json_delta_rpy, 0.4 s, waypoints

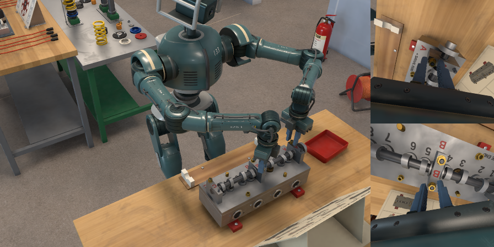R 543 -9 178, -1 0 -100, -52 86 0, 22. L 489 179 179, 0 0 -100, 98 17 0, 22. Base. Camera 1218 -696 1162, -67 37 -64, 50 87 -2

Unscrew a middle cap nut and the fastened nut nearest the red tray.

{"right": {"position": {"x": 0.2, "y": 0.0, "z": 0.0}, "rotation": {"roll": 0.0, "pitch": 0.0, "yaw": -49.9}}, "left": {"position": {"x": 0.1, "y": -0.1, "z": 0.0}, "rotation": {"roll": 0.0, "pitch": 0.0, "yaw": -49.9}}, "base": {"forward": 0.0, "left": -0.1, "turn_left": 0.0}}
